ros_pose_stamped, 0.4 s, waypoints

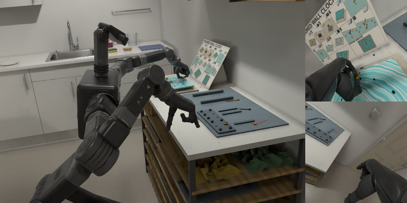R 339 -337 186, 0 0 -100, 100 0 0, 65, tips 15 -9 124, 15 99 126, 7 44 74, -10 40 66, -21 39 60. L 521 667 54, 0 0 -100, -92 -40 0, 6, tips 17 -32 106, 18 -61 108, 6 -45 63, -10 -43 56, -22 -42 51. Base. Camera 181 -1267 645, 6 93 -36, 99 -9 -7
right_pose: {position: {x: 0.3395, y: -0.3372, z: 0.1861}, orientation: {x: -0.707, y: -0.707, z: -0.001, w: 0.003}}
right_gripper: {position: 0.0649}
right_thumb: {thumb_x: 0.0154, thumb_y: -0.0088, thumb_z: 0.1241}
right_index: {index_x: 0.0150, index_y: 0.0985, index_z: 0.1259}
right_middle: {middle_x: 0.0065, middle_y: 0.0436, middle_z: 0.0744}
right_ring: {ring_x: -0.0096, ring_y: 0.0403, ring_z: 0.0657}
right_little: {little_x: -0.0214, little_y: 0.0393, little_z: 0.0596}
left_pose: {position: {x: 0.5210, y: 0.6669, z: 0.0540}, orientation: {x: 0.836, y: -0.549, z: 0.001, w: 0.000}}
left_gripper: {position: 0.0059}
left_thumb: {thumb_x: 0.0175, thumb_y: -0.0318, thumb_z: 0.1064}
left_index: {index_x: 0.0184, index_y: -0.0606, index_z: 0.1079}
left_middle: {middle_x: 0.0064, middle_y: -0.0449, middle_z: 0.0628}
left_ring: {ring_x: -0.0099, ring_y: -0.0429, ring_z: 0.0559}
left_little: {little_x: -0.0219, little_y: -0.0420, little_z: 0.0509}
base: {forward: 0.0000, left: 0.0000, turn_left: 0.000}

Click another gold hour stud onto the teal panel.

right_pose: {position: {x: 0.3394, y: -0.3375, z: 0.1861}, orientation: {x: -0.707, y: -0.707, z: -0.001, w: 0.004}}
right_gripper: {position: 0.0646}
right_thumb: {thumb_x: 0.0153, thumb_y: -0.0089, thumb_z: 0.1243}
right_index: {index_x: 0.0149, index_y: 0.1025, index_z: 0.1250}
right_middle: {middle_x: 0.0066, middle_y: 0.0437, middle_z: 0.0737}
right_ring: {ring_x: -0.0097, ring_y: 0.0403, ring_z: 0.0651}
right_little: {little_x: -0.0212, little_y: 0.0394, little_z: 0.0596}
left_pose: {position: {x: 0.5217, y: 0.6683, z: 0.0482}, orientation: {x: 0.836, y: -0.549, z: 0.001, w: 0.000}}
left_gripper: {position: 0.0000}
left_thumb: {thumb_x: 0.0177, thumb_y: -0.0380, thumb_z: 0.1035}
left_index: {index_x: 0.0200, index_y: -0.0516, index_z: 0.1029}
left_middle: {middle_x: 0.0064, middle_y: -0.0449, middle_z: 0.0627}
left_ring: {ring_x: -0.0100, ring_y: -0.0431, ring_z: 0.0558}
left_little: {little_x: -0.0215, little_y: -0.0420, little_z: 0.0508}
base: {forward: 0.0002, left: -0.0007, turn_left: 0.000}
